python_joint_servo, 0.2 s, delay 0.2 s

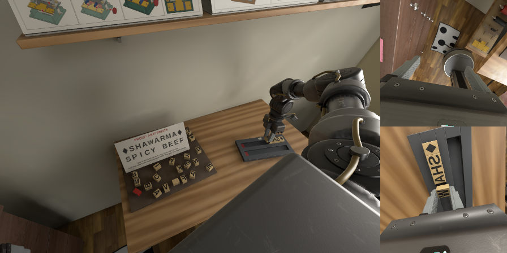R joints 70 74 -110 61 -60 15 15, 326 -705 65, -12 6 -99, -90 42 14, 29. L joints -59 140 26 128 -42 -5 163, 399 345 204, 0 0 -100, 0 -100 0, 110. Torso joints 848. Base. Head -35 47. Camera 116 -46 744, 56 -39 -73, -57 -82 0
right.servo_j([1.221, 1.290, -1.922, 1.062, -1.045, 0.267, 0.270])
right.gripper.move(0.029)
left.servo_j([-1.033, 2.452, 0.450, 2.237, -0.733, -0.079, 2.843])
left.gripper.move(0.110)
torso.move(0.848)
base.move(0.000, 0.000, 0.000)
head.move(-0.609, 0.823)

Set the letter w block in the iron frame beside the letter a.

right.servo_j([1.196, 1.276, -1.922, 1.044, -1.023, 0.278, 0.280])
right.gripper.move(0.021)
